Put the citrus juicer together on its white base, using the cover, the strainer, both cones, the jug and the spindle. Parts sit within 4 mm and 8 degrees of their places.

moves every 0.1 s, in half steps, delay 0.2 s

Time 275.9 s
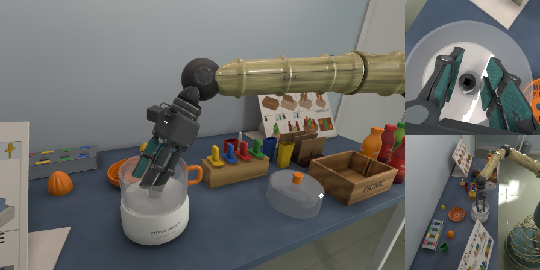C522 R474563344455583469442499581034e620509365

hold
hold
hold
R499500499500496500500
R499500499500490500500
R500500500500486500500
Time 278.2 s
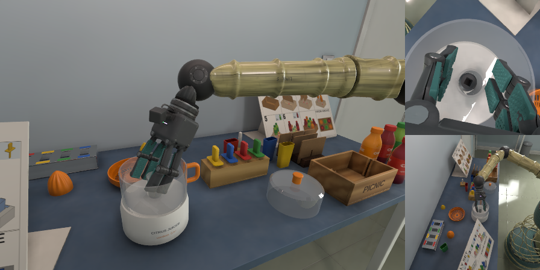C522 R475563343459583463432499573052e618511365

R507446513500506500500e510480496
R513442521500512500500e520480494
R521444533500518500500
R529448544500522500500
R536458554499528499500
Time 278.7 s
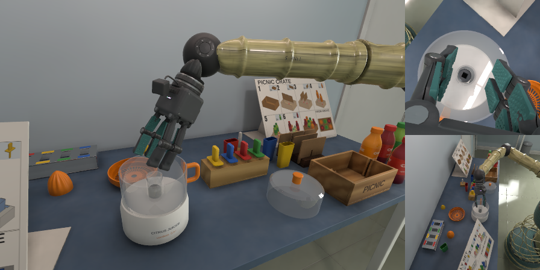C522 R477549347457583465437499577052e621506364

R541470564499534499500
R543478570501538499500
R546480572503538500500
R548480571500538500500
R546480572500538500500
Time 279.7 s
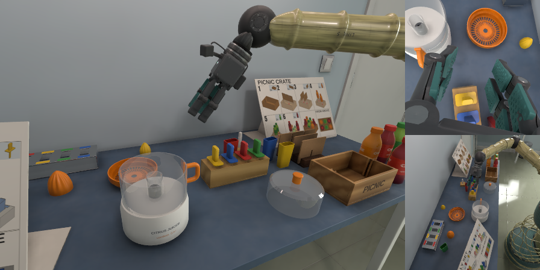C522 R500535384445583499498500600049e647495355

R548508571500540500500e528504489
R546516570501538499500
R546522572501538499500
R549526572501540499500
R548526571501538499500
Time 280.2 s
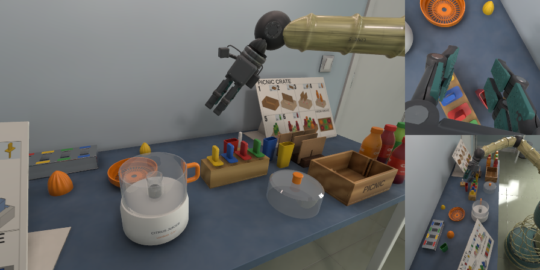C522 R513537404448584518534500594049e655495352

R548526571501538499500
R548526571501540499500
R546528570501538499500
R545530565501536499500
R539534560501532499500
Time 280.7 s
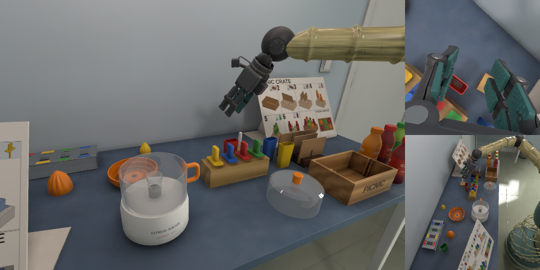C522 R527544424458584535565500576049e659495350

R532534550501528499500e499514504
R524532536501522499500
R518528524501514499500
R508522514500508500500
R503516506500504500500
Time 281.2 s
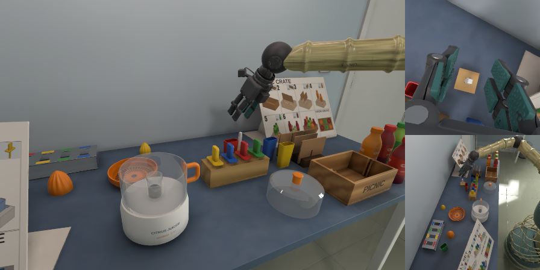C522 R536553438469584545582500557049e658497351

R500510500
hold
R499498499
hold
hold
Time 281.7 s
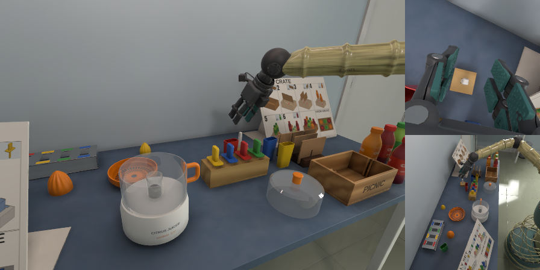C522 R537556439470584546584500555049e657498352

hold
hold
R497498497
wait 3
R500506500500500500491
R500514500500498500483
R500528500
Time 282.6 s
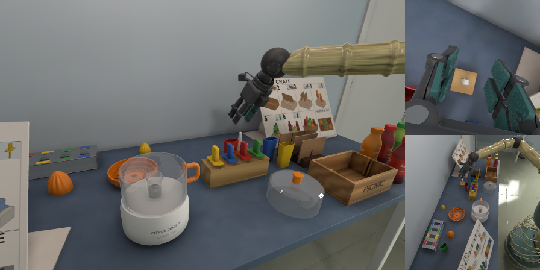C522 R537556439470584546584500555049e657498352

R499536499500496500500
R499540499
R501538499
R501530499
R499520499
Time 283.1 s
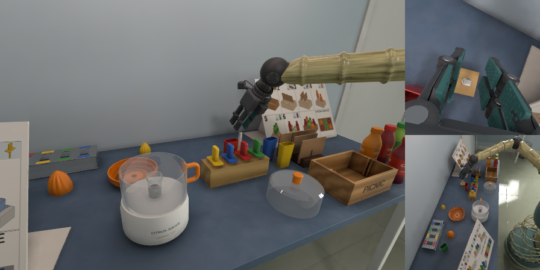C522 R537564439469584545582500557032e657501353

R499512499
R499506499
hold
R500500500500500500468
hold
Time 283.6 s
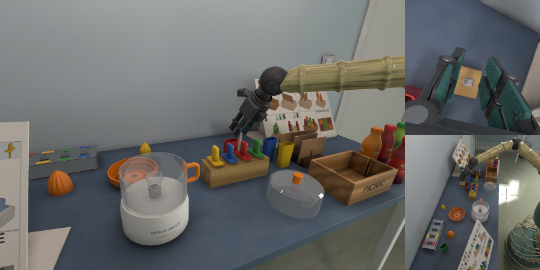C522 R537569439469584545582500557032e657502353

hold
hold
hold
hold
R499490499
R499480499
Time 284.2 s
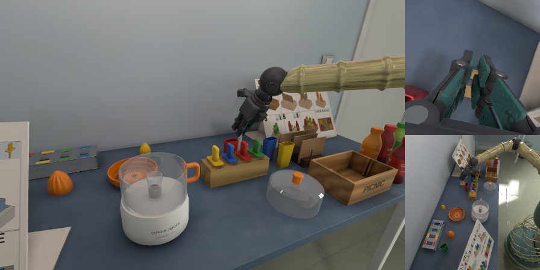C522 R537569439469584545582500557009e657503353

R499464499
R499450499
R499434499
R496422496
R492416489e501476493
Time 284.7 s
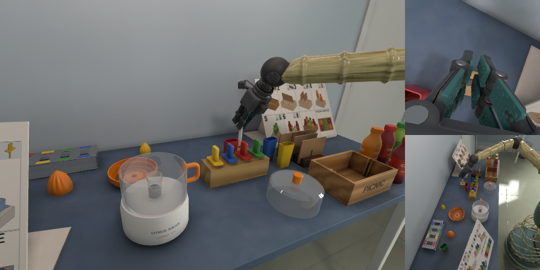C522 R537561439469584545582500557009e657500352

R485418479
R476428467
R466440455500502500500
R457458439
R450470426500502500500
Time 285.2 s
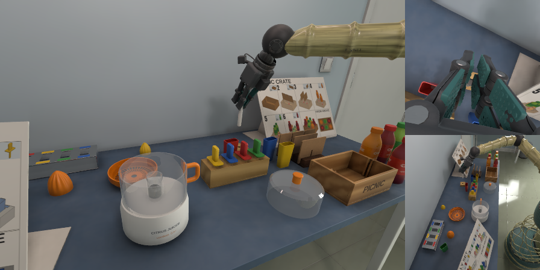C522 R533540434469584545583500556009e657492351

R445480419500504500500
R441486415
R438488412500502500500e469478505
R438490412499502499500e465478507
R438490412499502499500e456474507
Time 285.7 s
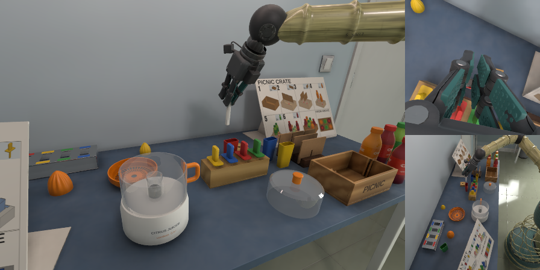C522 R519534413470583546584500554009e652484350

R438490412
R440488411500502500500
R438488409500504500500
R438488409
R438488412
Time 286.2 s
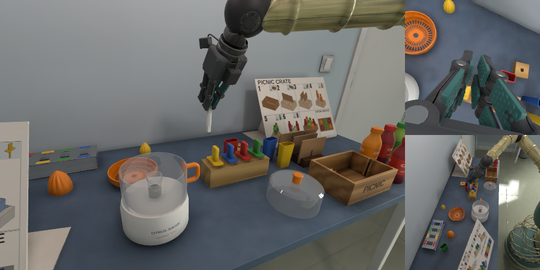C522 R503531388472583547585500552009e640477352

R440488413500502500500e435472502
R441492412499504501500
R443496416
R444500420499502499500
R452516432
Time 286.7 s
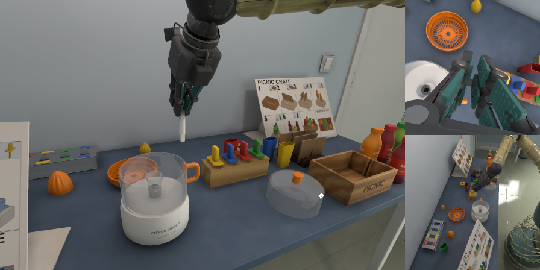C522 R486528364472584548587500550009e623468352

R461530443500502500500
R472540457
R482546470
R489548483e477522511
R494546491e484526513
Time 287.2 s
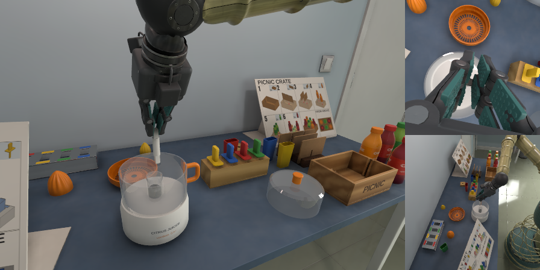C522 R476535348474584548588500548009e606463351

R499534499
R500522500
R500510500
hold
hold
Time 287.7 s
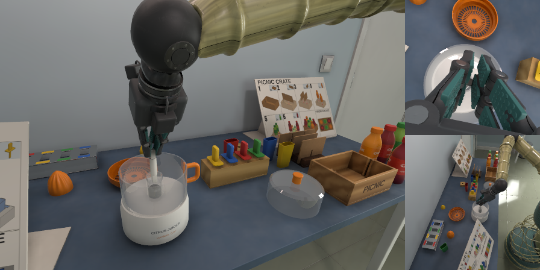C522 R475545347474584548587500549009e602468353

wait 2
R499500499
R499502496
R500506494
R500508497
R499510499
R499512499
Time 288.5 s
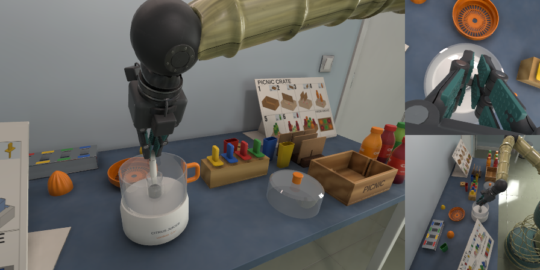C522 R475545346474584548587500549009e601468353

R500512497
R501510499
R500510500
R500512500
R499512499
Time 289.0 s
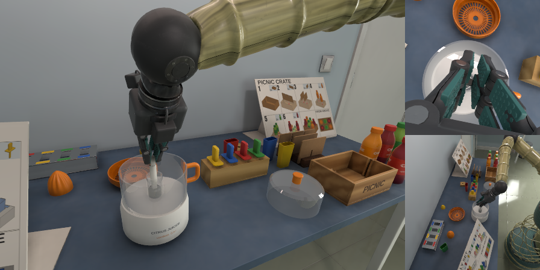C522 R475548346474584548587500549009e601469354

R499512499
R500510500
R500510500
R500510500
R500510500
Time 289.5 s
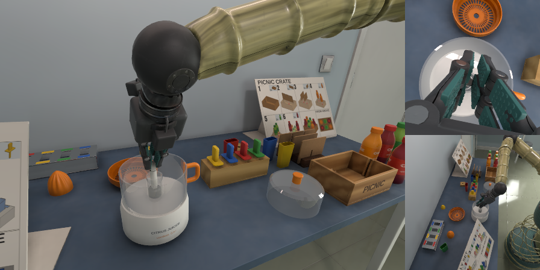C522 R475552346474584548587500549009e600471355

R500500500
hold
hold
hold
hold
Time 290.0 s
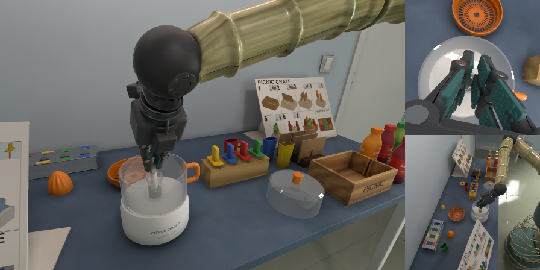C522 R475552346473584548587500549009e600471355

hold
R499500499500500500521
hold
hold
hold
hold
